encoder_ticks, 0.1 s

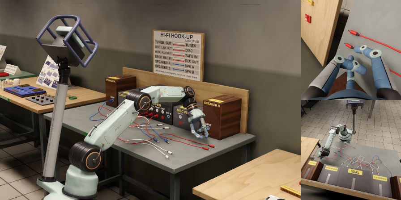R joints 0 37 48 -40 88 -77, 619 -160 57, -10 -64 -76, 12 75 -65, 28, tips 0 29 102, 16 9 147, -17 9 147. Torso joints 44. Base. Camera -931 -1426 745, 66 72 -24, 74 -68 0
2047,2473,2598,1593,3054,1173,28,0,29,102,16,9,147,-17,9,147,44,0,0,2048

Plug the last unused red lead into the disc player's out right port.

2028,2435,2694,1530,2966,1160,28,0,28,102,15,10,146,-17,9,147,44,0,0,2048
